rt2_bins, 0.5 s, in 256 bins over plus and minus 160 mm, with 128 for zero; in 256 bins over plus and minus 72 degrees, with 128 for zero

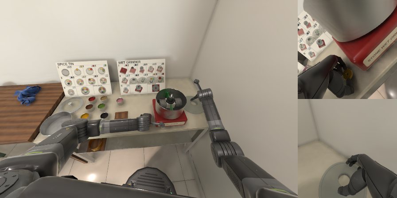R 659 -302 87, 39 24 -89, 51 -86 -1, 76, tips 15 1 125, 24 92 126, 6 92 126, -10 40 66, -22 39 60. L 431 57 1, 0 0 -100, -100 -1 0, 16, tips 17 -24 106, 18 -67 107, 6 -43 71, -10 -40 63, -21 -39 57. Base. Head 7 47. Camera 72 9 662, 68 8 -73, 12 -99 0

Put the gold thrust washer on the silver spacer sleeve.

0 128 128 128 128 128 128 54 128 128 128 128 128 128 128 128 128 128 128 128 128 128 128 133 122 210 128 128 122 253 128 127 128 128 128 128 128 128 125 128 128 126 128 128 126 128 128 128 128 128
